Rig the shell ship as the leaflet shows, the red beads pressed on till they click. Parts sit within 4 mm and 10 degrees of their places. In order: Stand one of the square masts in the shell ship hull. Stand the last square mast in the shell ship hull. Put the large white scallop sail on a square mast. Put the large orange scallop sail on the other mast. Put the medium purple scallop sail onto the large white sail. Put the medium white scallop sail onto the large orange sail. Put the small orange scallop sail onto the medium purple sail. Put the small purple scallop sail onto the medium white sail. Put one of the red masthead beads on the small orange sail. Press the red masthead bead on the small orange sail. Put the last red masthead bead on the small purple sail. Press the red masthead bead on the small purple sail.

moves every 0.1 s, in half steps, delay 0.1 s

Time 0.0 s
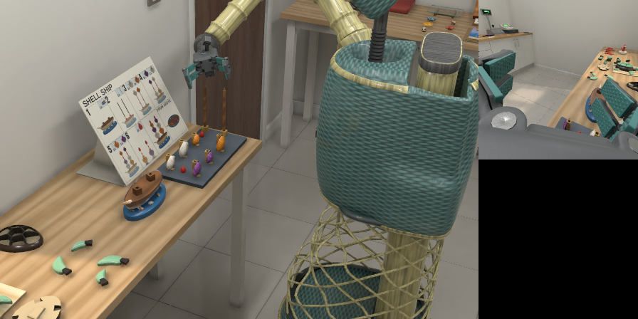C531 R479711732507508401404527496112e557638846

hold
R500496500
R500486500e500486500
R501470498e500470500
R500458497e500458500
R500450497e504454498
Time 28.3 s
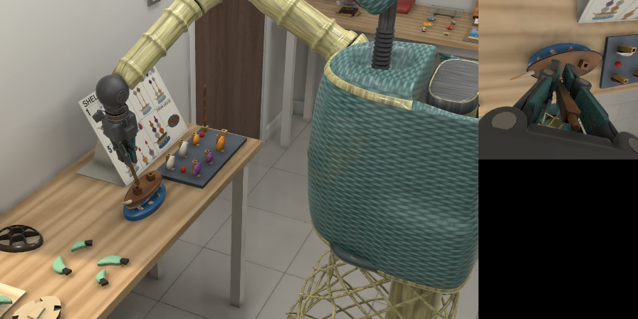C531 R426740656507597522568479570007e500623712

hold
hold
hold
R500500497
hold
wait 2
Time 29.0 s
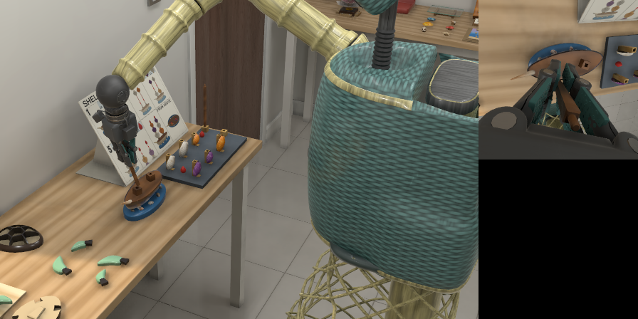C531 R426740656507597522568479570007e500623712

R497504500498500499500
R497506500497500497500
R497506500
R497506500
R500506500
R501506498
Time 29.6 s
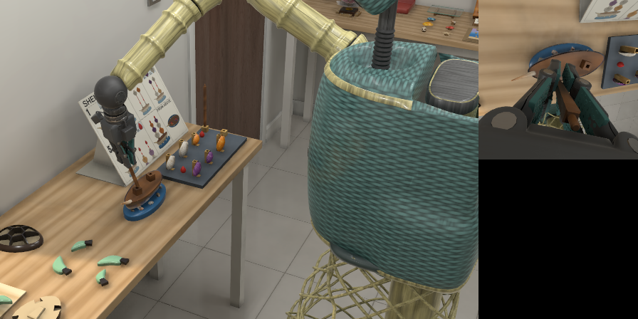C531 R425742656508598520568480571007e499624712

R498506499
hold
R497502500
R494502501
R494502501
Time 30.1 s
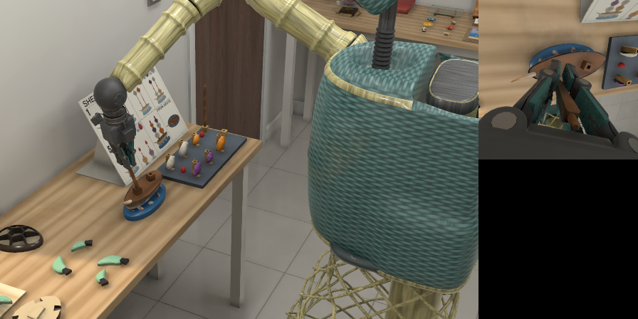C531 R424743656509598520568479571007e498625712

R497502500499500504500
R504500498500500513500
R511498499500500518500
R517498498499500523500
R518500497499500523500
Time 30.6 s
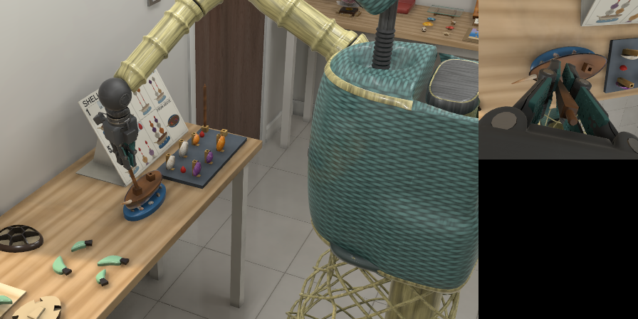C531 R426743656500598521569485571007e502620713

R518502497499500520500
R517502495499500520500
R515502497499500517500
R514502499498502512500
R508502499499502507500
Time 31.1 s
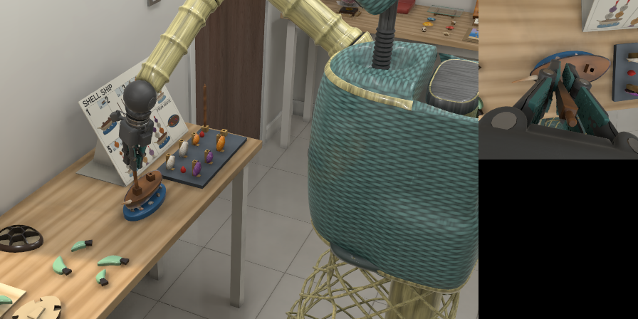C531 R430743656481596521570498571007e507611711

hold
hold
hold
R502506501
R502512501
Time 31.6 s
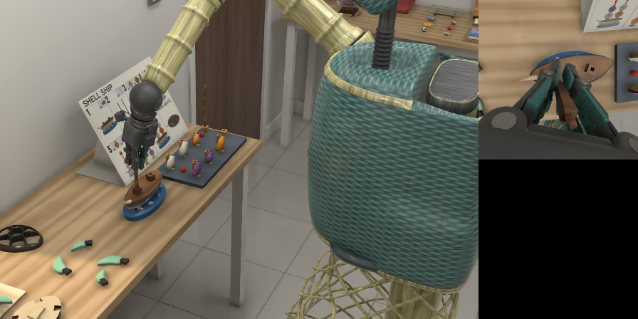C531 R431744656479596521571500570007e507611710

R500514500
R501514498
R501508498
hold
hold
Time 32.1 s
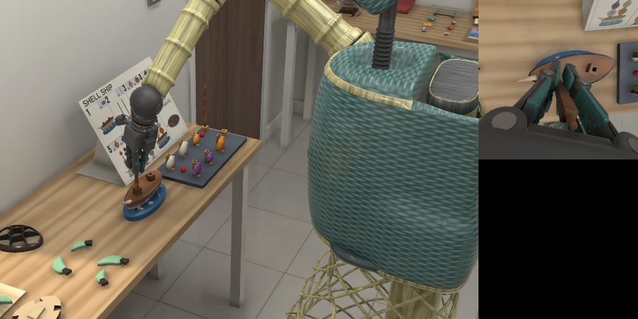C531 R431746656479596521571500570007e506612710

R500502500498500499523
hold
hold
hold
R508494491500498500500
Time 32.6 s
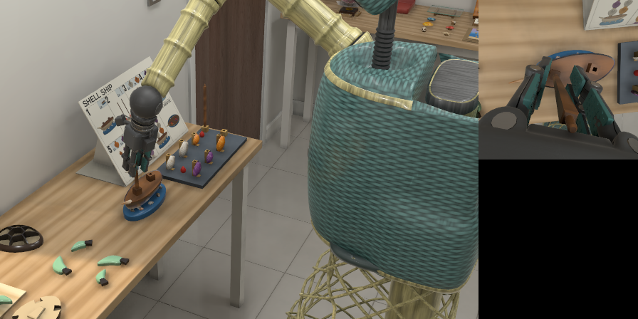C531 R431747656480596520571500570030e506613710

R522486479500496500500
R541474469502492501500
R557466464502490501500
R569462479502488501500
R576464508500486500500
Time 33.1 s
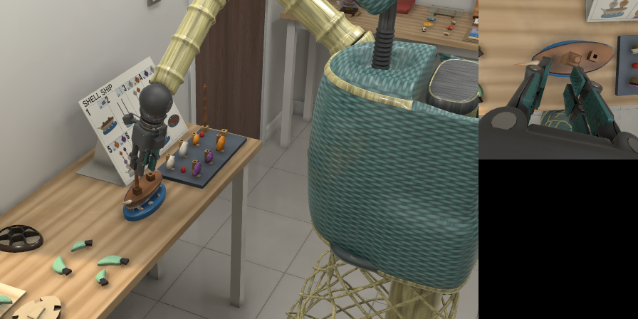C531 R441741650478596520566500575030e512604708

R574470542500488500500
R563478575500492500500
R549486592500494500500
R537494600
R533498605501498498510
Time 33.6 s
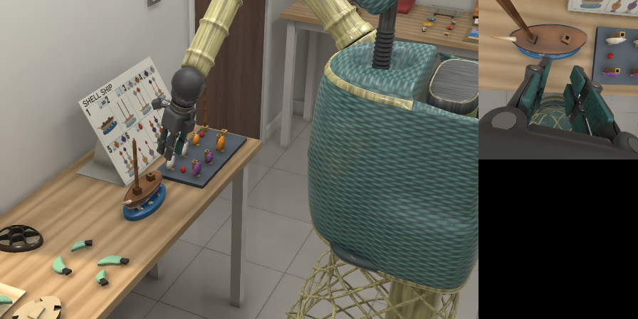C531 R458735666475595518559501580030e529597726

R532498606501498498500
R531498605500498500500
R529498604500496500500
R531498605
R533496602503498500500
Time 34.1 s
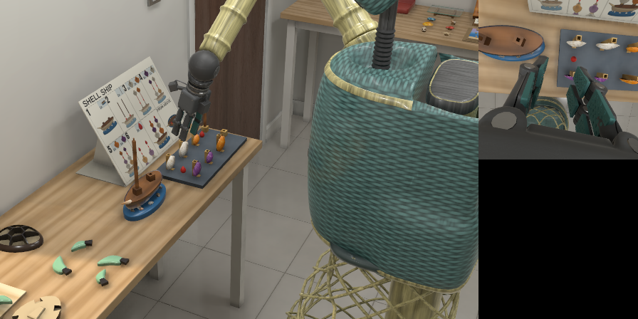C531 R466734695475595516557501582040e549599748

R534494600503496500500
R534494600
R535494603502498501500
R536494602502498501500
R539492601503496500500
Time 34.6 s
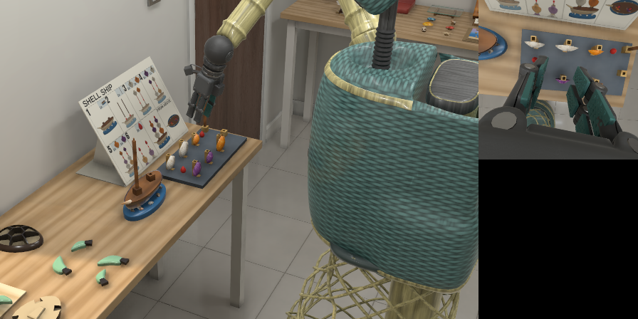C531 R475733723474595516554501584040e574604765

R539490601
R537490600501496498500
R533492602
R529494604502496501500
R522494603502494501500
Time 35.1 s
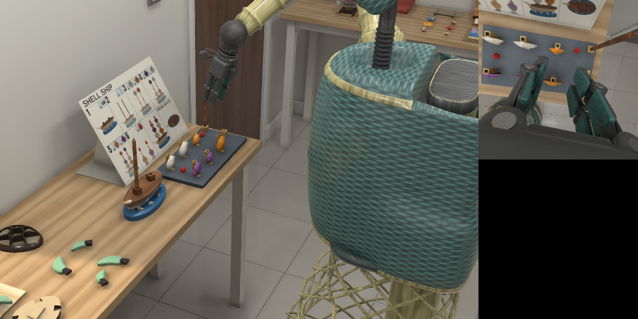C531 R486731754473595515551501586040e600614777

R509496597503492500500
R491500583504488501500
R478504562504486501500
R471506538502488501500
R476504519502492501500
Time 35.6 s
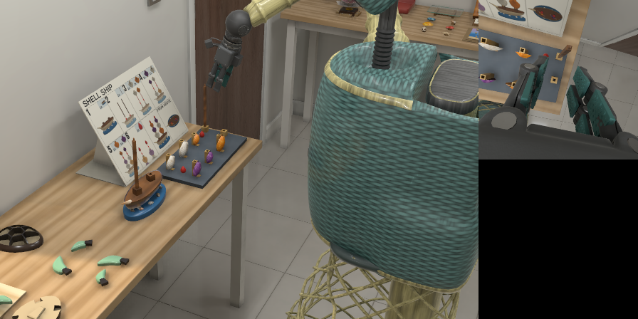C531 R484731773471595513542500591040e607623783

hold
hold
R500498497
hold
R497500497
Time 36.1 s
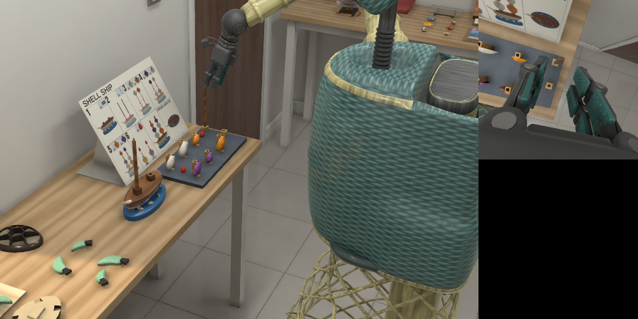C531 R482732775470595513540500592040e606623783

R498502499
R496516502
R493534505
R487550507
R481558508
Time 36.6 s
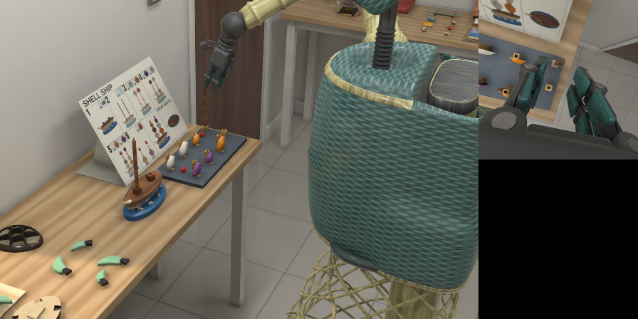C531 R480738776470595513540500592040e601625784

R481560508
R482558506
R485550506500500500500
R486542504
R487532503
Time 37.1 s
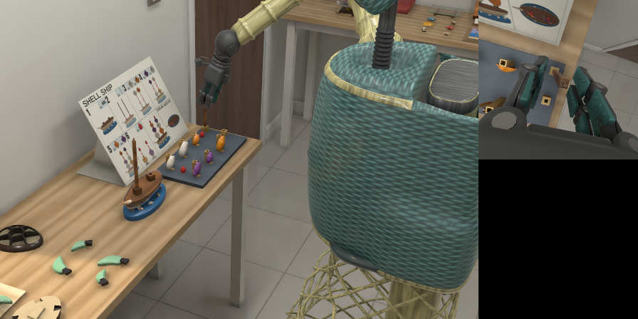C531 R475753778471595513540500592040e590629785

R493524502
R497514500
hold
hold
hold
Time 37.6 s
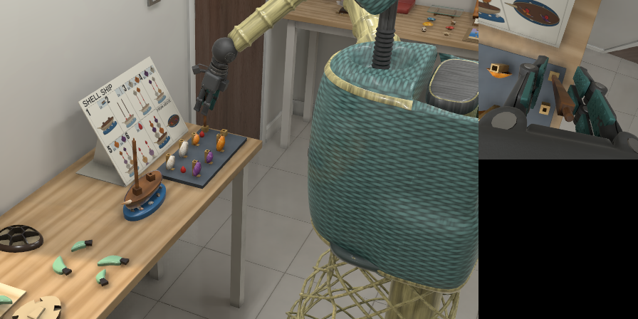C531 R474757778470595513540500592040e587631786

hold
R500498497
R498498496500500500460
hold
hold
hold
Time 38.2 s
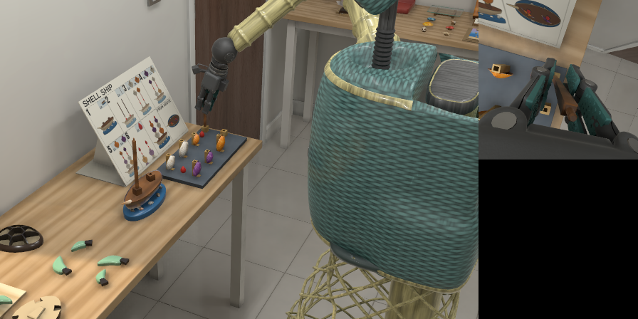C531 R474757778470595513540500592007e587631785

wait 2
R501496498
R501482498
R500466500
R500452497498502499500
R498448490496506499500
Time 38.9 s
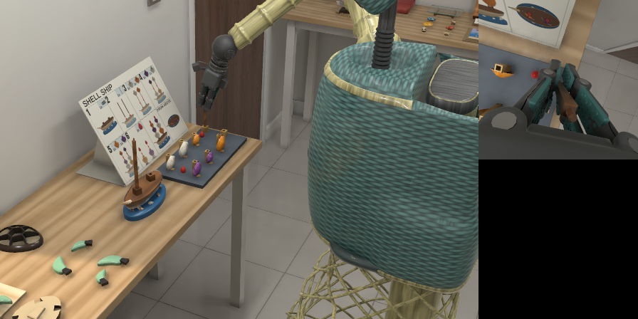C531 R474752778470595513540500592007e590628785

R490442468491512498500
R481442444488514498500
R471448422491512498500
R466462408493510499500
R464474401493508499500
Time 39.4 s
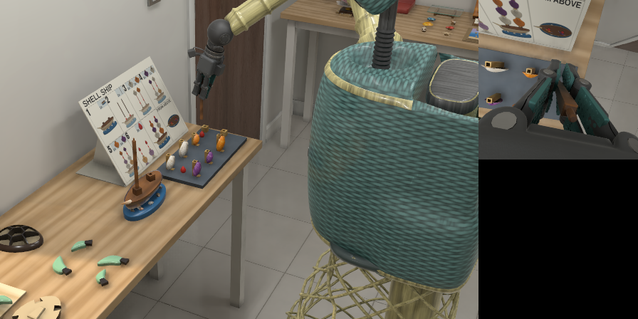C531 R470737764473596509549506587007e585620779

R466480400496506499500
R466484400496504499500
R464486398494504501500
R464490398494504501500
R464492398496504499500
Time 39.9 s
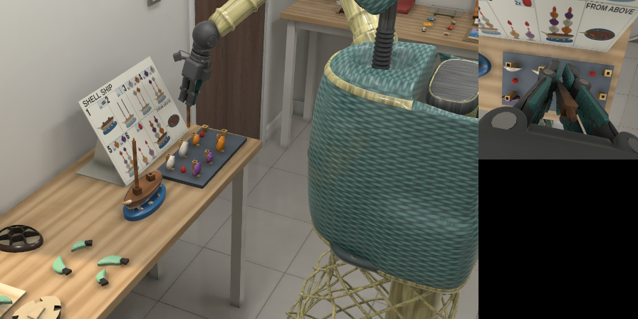C531 R461733737474596506554509584007e568611768

R464494398496504499500
R464492396497504500500
R465494397494504501500
R467494398494506501500
R467496401494506501500
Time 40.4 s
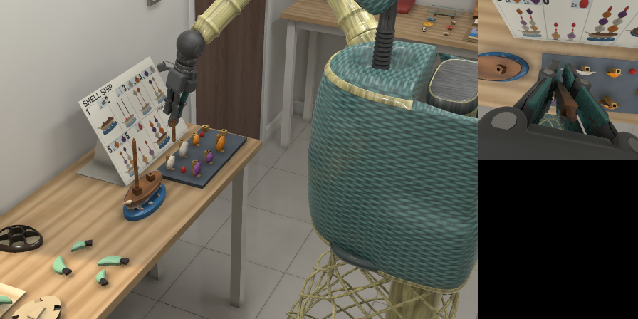C531 R451732709475597504558512581007e549605753

R467498398494506501500
R471504396493508499500
R477508401490510500500
R485514413487514500500
R494520428487516500500
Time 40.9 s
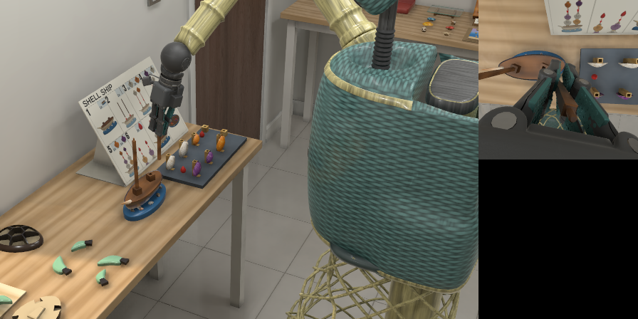C531 R444733682475597500564516575007e533603738

R502524447488512498500
R507520467493508499500
R506512487
R504502495
R501498498498500499500
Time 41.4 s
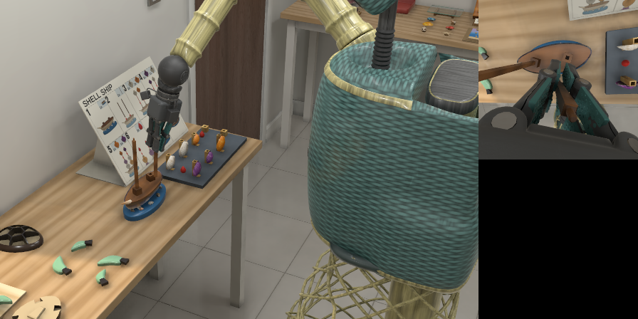C531 R445737672475597496571521568007e528603734

hold
hold
R490502518
R481504536
R476508542
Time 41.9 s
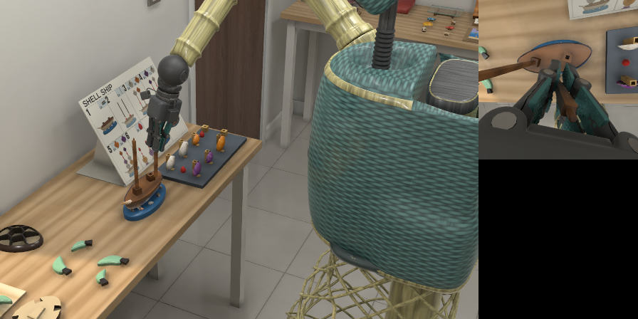C531 R443737674476597495571521568007e529606737

R480510538
R483508530498500499500
R488510521
R494514513
R498512506
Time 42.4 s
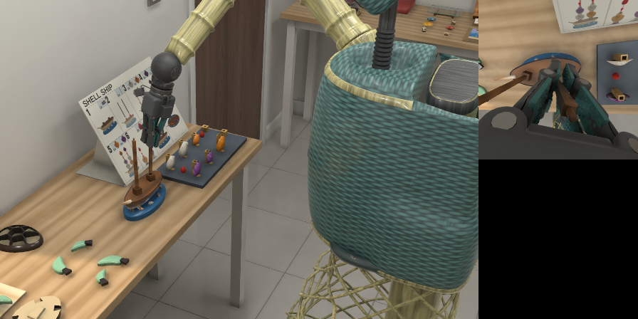C531 R438740682477597494571521567007e528611743

R500508500
R501506498
R500504500
R500504503
R499504504
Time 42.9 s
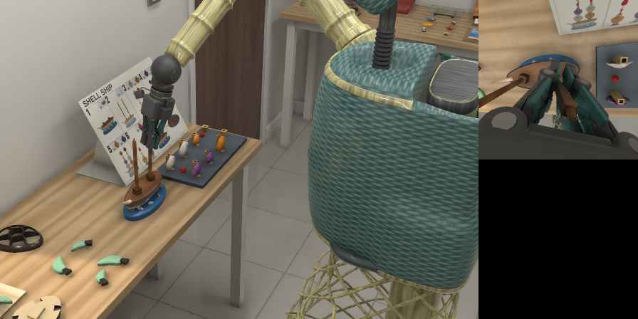C531 R438742683477597494571521567007e528612743

R499504504501500498500
R499504504
R499502502506500499500
R501500496513500500500
R500500487518500500500
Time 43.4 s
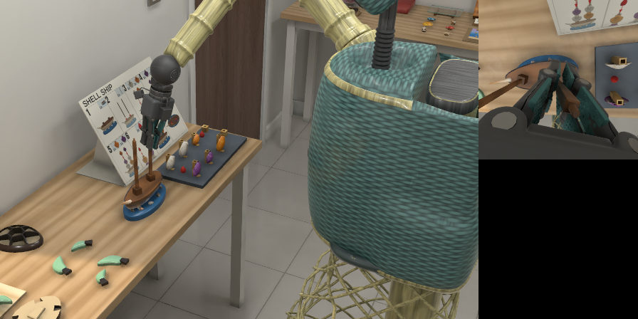C531 R438742684478597495571520568007e527611741

R500502482524500499500
R501502480524500499500
R502502478524500499500
R502502478521500499500e472474418
R501504480517500498500e476482431
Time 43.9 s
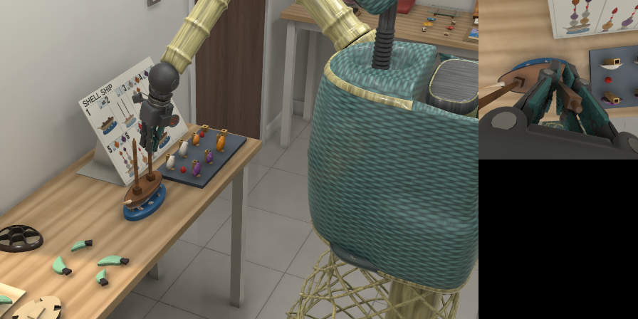C531 R438742679477596515571506570007e520601719

R500504484513500497500e482490446
R499502489507500498500
hold
hold
hold
